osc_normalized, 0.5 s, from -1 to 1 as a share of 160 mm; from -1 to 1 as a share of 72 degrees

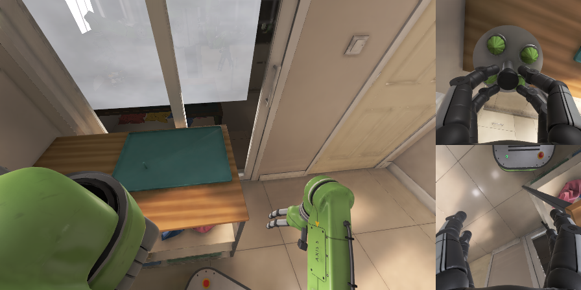R 369 -119 60, 0 0 -100, 0 100 0, 126, tips 18 -74 147, 18 74 147, -18 74 147, -18 -74 147. L 24 812 210, 0 -1 -100, 72 -69 0, 27, tips 18 22 147, 18 -22 147, -18 -22 147, -18 22 147. Base. Head 25 46. Camera 104 38 659, 63 29 -72, 42 -91 0

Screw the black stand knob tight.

[0.000, 0.000, 0.000, 0.000, 0.000, 0.000, -1.00, 0.000, 0.000, 0.000, 0.000, 0.000, 0.000, 0.000, 0.000, 0.000, 0.000, 0.000, 0.000, 0.000, 0.000, 0.000, 0.002, 0.001, 0.003, 0.74, 0.000, -0.030, 0.000, 0.000, 0.036, 0.000, 0.000, 0.031, 0.000, 0.000, -0.033, 0.001, 0.000, 0.000, 0.000, 0.000, 0.000]
